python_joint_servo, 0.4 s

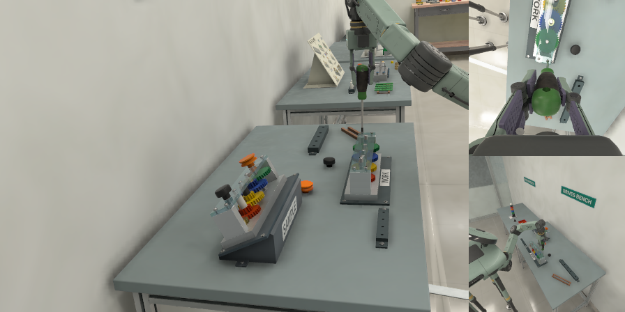R joints -34 116 56 99 56 115 14, 582 -154 273, 1 0 -100, 100 -8 1, 33. Torso joints 603. Base. Camera 915 1337 568, 5 -95 -32, -99 -2 -11
arm.servo_j([-0.602, 2.021, 0.974, 1.733, 0.975, 2.011, 0.237])
arm.gripper.move(0.033)
torso.move(0.603)
base.move(0.000, 0.000, 0.000)

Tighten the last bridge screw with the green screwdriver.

arm.servo_j([-0.593, 2.011, 0.982, 1.725, 0.990, 2.021, 1.155])
arm.gripper.move(0.000)
torso.move(0.604)
